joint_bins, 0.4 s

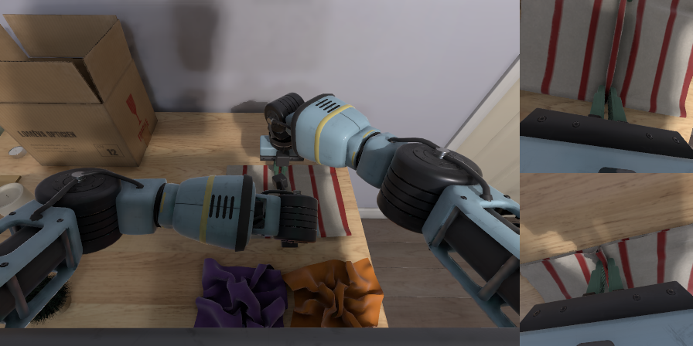R joints 94 -1 -85 37 -106 77 -141, 620 -57 784, 0 0 -100, -1 -100 0, 8. L joints 88 4 -98 94 42 -84 95, 447 -59 787, 39 -1 -92, -1 -100 0, 8. Torso joints 439. Base. Head 0 52. Camera 171 0 1344, 62 0 -78, 0 -100 0

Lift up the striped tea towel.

131 133 128 140 129 133 134 18 131 129 131 133 131 123 128 17 128 128 128 128 128 128
